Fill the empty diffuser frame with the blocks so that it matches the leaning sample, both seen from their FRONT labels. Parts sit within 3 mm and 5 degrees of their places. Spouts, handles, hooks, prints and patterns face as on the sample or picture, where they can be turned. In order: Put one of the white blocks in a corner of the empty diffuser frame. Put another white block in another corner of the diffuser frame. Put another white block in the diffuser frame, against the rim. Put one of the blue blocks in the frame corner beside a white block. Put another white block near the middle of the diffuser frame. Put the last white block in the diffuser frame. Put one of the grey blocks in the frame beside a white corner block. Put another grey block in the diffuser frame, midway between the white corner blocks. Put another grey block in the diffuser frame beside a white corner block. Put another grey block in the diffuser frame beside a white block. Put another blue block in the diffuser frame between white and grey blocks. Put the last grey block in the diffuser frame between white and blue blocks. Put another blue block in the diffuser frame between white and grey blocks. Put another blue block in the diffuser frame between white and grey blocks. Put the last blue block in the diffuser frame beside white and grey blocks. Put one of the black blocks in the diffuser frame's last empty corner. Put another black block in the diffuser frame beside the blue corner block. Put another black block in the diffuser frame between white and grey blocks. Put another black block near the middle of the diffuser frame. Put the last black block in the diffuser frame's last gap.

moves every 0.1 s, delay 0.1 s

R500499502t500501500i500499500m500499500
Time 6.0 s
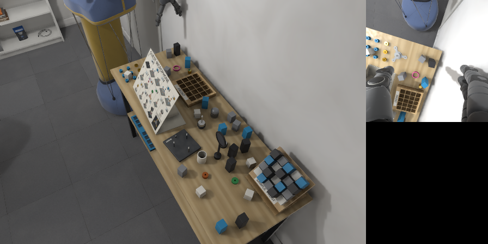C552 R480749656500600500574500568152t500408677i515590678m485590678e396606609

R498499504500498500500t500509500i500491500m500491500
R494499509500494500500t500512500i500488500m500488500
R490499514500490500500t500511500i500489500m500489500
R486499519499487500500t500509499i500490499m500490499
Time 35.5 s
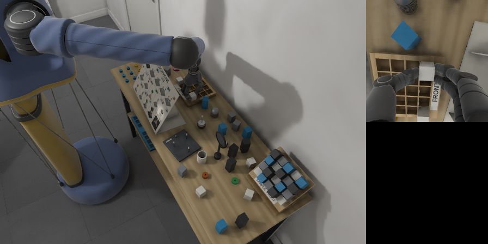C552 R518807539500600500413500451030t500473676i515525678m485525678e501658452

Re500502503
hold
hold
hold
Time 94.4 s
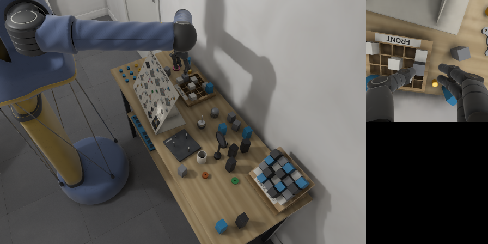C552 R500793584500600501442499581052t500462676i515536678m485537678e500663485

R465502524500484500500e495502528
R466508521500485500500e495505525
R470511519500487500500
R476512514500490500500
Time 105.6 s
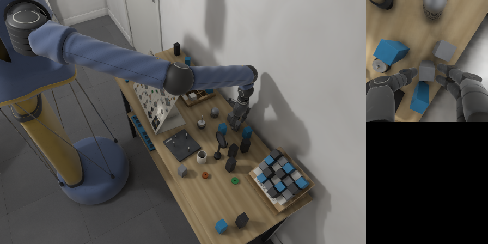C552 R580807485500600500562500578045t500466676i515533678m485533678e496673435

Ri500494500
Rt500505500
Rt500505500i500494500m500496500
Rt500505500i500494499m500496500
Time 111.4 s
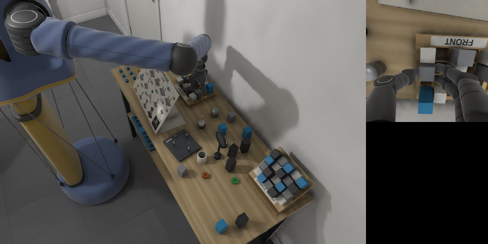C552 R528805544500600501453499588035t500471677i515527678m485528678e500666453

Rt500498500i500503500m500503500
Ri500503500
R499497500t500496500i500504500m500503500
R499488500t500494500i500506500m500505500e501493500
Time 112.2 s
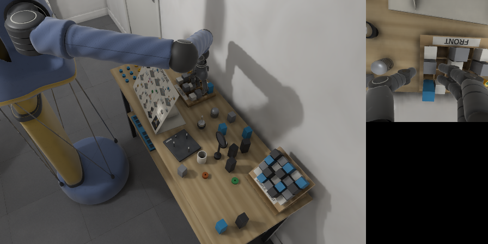C552 R530795542501600501453499588051t500462676i515536678m485536678e500660450

R532483470
R536492467500499500500
R536499466499498500500e499498492
R536503467499498500500e499499496
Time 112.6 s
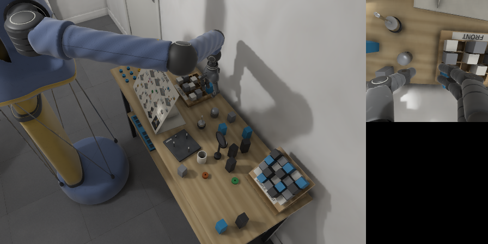C552 R545789528500600501451499587052t500462676i515537678m485536678e499655442

R536505468e499503497
R536506467500499499500
R535508466500498499500
R533509469
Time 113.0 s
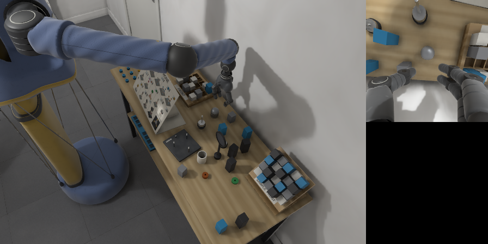C552 R561792513499600501449499586052t500462676i515537678m485536678e499655439

R529510473500499499500
R522511480
R514510486
R506506493
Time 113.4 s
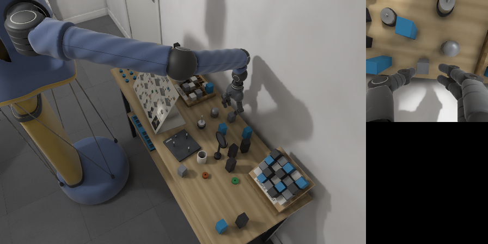C552 R574798502499600501448498585052t500462676i515537678m485536678e499659440

hold
hold
hold
R500506500
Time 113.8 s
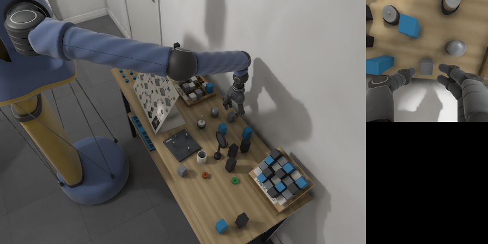C552 R575799501500600501448499585052t500462676i515537678m485536678e499660440

R501513500t500503500i500497500m500497500
R500515501t500505499i500495499m500496499e502511514
R498512501t500503500i500497500m500497500e502509512
R498507501t500506499i500495499m500495499e501511508
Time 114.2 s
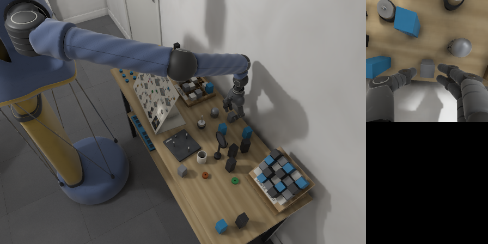C552 R575805501500600501448499585046t500465676i515534678m485534678e499663443

R498504500t500499500i500501500m500500501e500509506
Ri500501500
Rt500497501
Rt500503501i500496500m500496500
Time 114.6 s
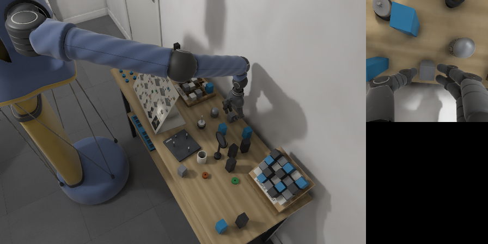C552 R575807501500600501448499585045t500466676i515533678m485533678e499665444

Rm500494499
Rt500505500i500495500m500494500
Rt500505500i500496500m500495500
Rt500505500i500496500m500495500
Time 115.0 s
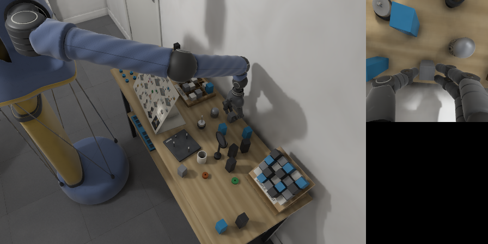C552 R575807501500600501448499585036t500469677i515529678m485528678e499665444

Rt500505500i500496500m500495500
Rt500504499i500497500m500496499
Rt500513495i500491497m500490496
Rt500522491i500484494m500483494
Rt500524490i500482493m500481493
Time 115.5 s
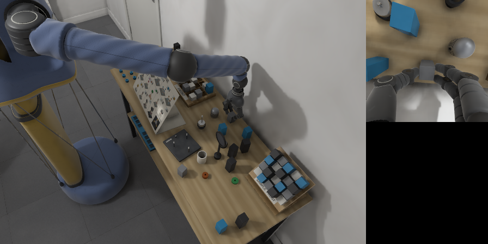C552 R575807501500600501448499585032t500472677i515527678m485526678e499665444

R498497501t500524491i500481494m500481494
R497490502
R496480504
R494470509
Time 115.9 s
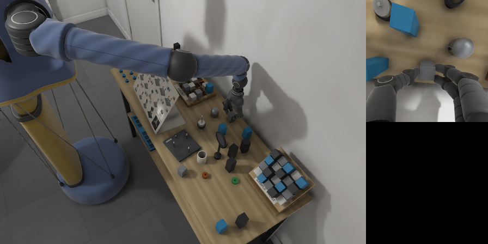C552 R575806501500600501448499585030t500473676i515526678m485526678e499664443

R491463515
R488458521
R485459525
R480469532e504485513
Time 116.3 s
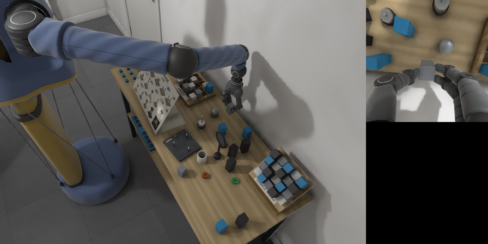C552 R572791507501600501448499585030t500473676i515526678m485526678e499655440

R477480539
R475488543499501501500
R475491544
R474492544
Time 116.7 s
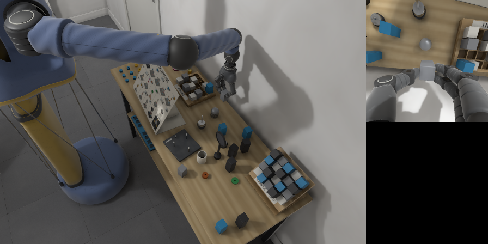C552 R563781523500600501449500586030t500473676i515526678m485526678e500650445

R474492544500501500500
R473494544e502500529
R474496545e503500531
R474497545e503504532
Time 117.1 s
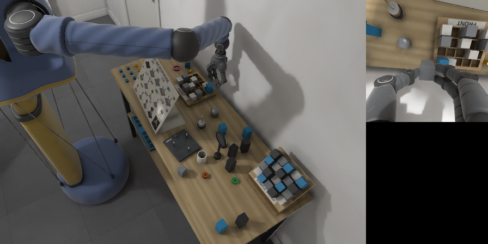C552 R552779543500600500450500586030t500473676i515526678m485526678e501650456

R474498544500501501500e502507532
R474499544e500507534
R474502543e498508535
R476504541501500500500e499509534
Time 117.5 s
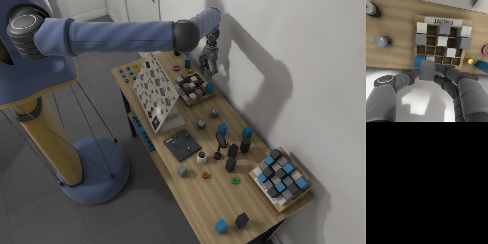C552 R541779562500600500450500587030t500473676i515526678m485526678e502651470

R478509536
R483508527500501499500
R489503519
R493501510501500500500
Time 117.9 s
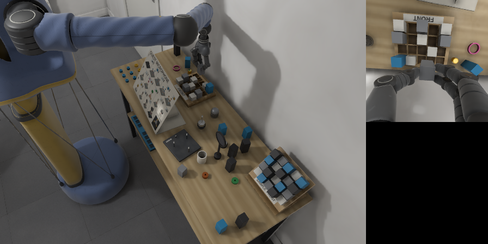C552 R532782578500600500451500587030t500473676i515526678m485526678e501655483

hold
hold
hold
R498504502500499500500
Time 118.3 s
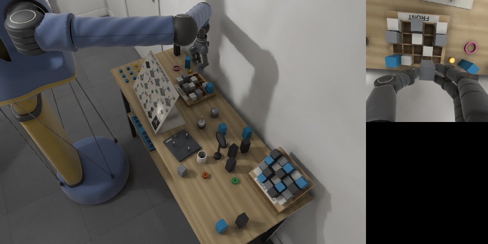C552 R531783581500600501451499587030t500473676i515526678m485526678e501656484

R498511502
R499517502
R500520501
R498521500
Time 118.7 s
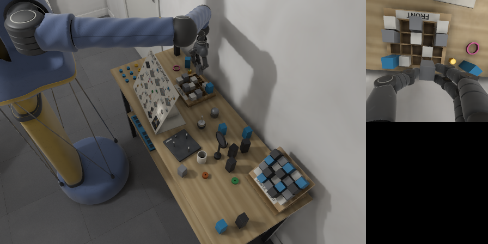C552 R531788581499600501450499587030t500473676i515526678m485526678e500659486

R498520500
R499516501e498510508
R498513501
R498510500
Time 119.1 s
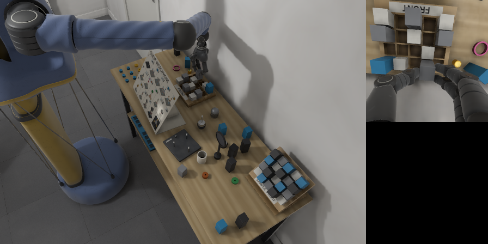C552 R531797581499600501450499587030t500473676i515526678m485526678e500664488

R499508500
R499506500
R498506501
R498506501
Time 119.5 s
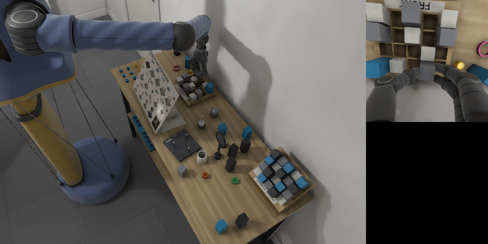C552 R531802581499600501450499587030t500473676i515526678m485525678e499667489

R498505501
hold
hold
hold
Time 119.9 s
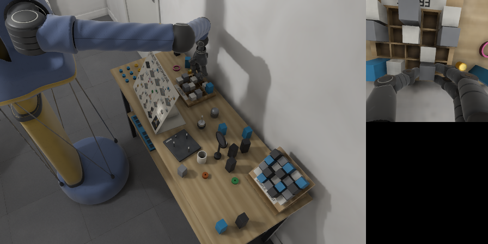C552 R531804581500600501450499587030t500473676i515526678m485525678e499668489

Rt500518494i500486496m500485496
Rt500506499i500495499m500495499
Rt500499500i500501500m500501500
Rt500498500i500502500m500502500
Rt500497500i500504500m500503500
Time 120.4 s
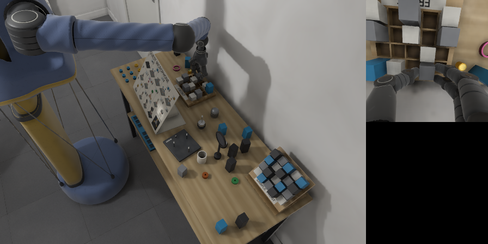C552 R530804581500600501450499587033t500471677i515527678m485527678e499668489

R499499500t500497500i500504500m500504500
R499499500i500503500
hold
R499497500t500497500i500503500m500504500
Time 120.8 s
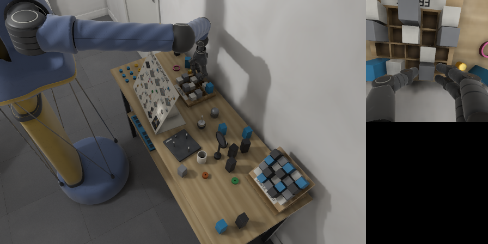C552 R530804581500600501450499587040t500468677i515531678m485530678e499668489

R499489500t500494500i500505500m500506500
R498479502i500505500
R494473510500504499500
R489473519500509499500
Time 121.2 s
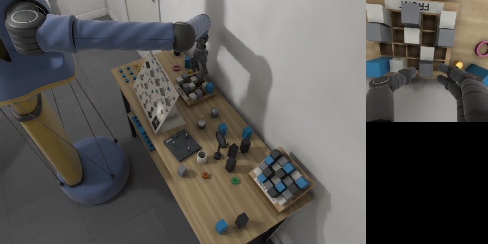C552 R530798582500600501451499587050t500463677i515535678m485536678e499666488

R484480528500513499500
R482489535500515498500e495501529
R481494537500516498500
R482495536501516498500
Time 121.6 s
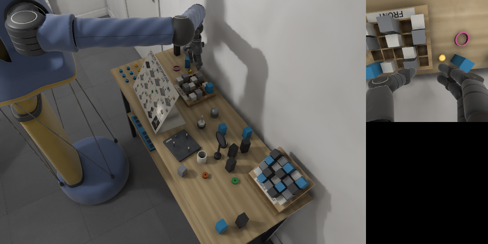C552 R524792595503600501470500595052t500462677i515536678m485536678e499664495

R482499535501516498500
R481503534500516499500
R482503534500515498500
R484504531500513498500
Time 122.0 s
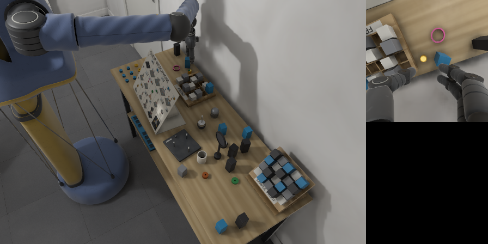C552 R516792610505600501494499600052t500462677i515536678m485536678e495668508

R487504524500511499500e489507527
R491502517500508499500e491504520
R495499509
R497499503501501499500
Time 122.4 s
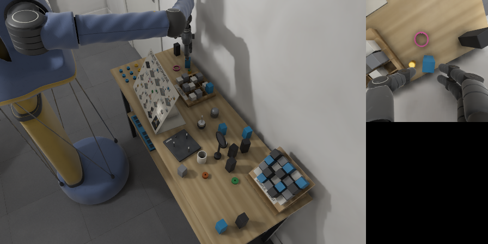C552 R512794620506600500509500600052t500462677i515536678m485536678e490671520

hold
R499499500500500500500
hold
hold
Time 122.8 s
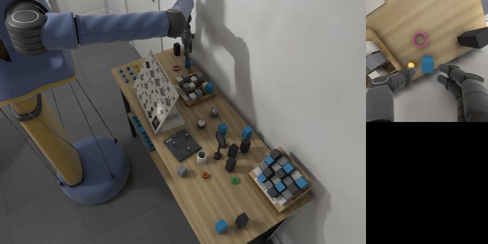C552 R512794620507600500510499600052t500462677i515536678m485536678e490671520

R498509501
R499518501t500501500m500499500
R499519501t500505499i500496499m500496499
R499514500t500503500i500497500m500497500
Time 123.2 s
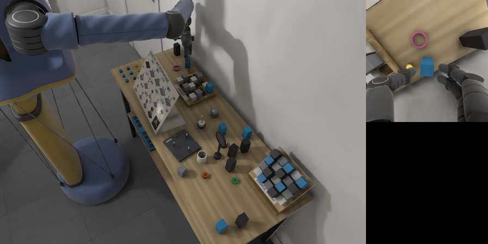C552 R512799620507600500510499600051t500462677i515536678m485536678e489674521

R498509500t500507499i500495499m500494499
R499505500t500500501i500501500m500499500
Rt500499500i500500501
Rm500502500
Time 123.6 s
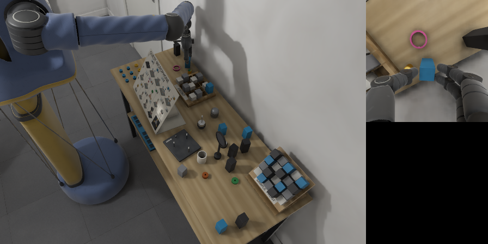C552 R512803620507600500510499600043t500467677i515533677m485532678e488677522

Rt500505500i500497500m500496500
Rt500505500i500494500
Rt500505500
Rt500505500i500495500m500496500
Rt500505500i500495500m500496500
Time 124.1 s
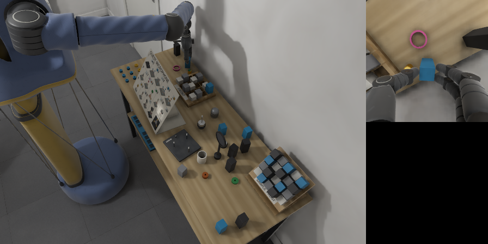C552 R512803620507600500510499600036t500470677i515529678m485529678e488677522

Rt500501500i500494500m500496500
Rt500505498i500496498m500497499
Rt500514495i500489496m500490497
Rt500524491i500484494m500484495
Rt500525490i500482494m500483494
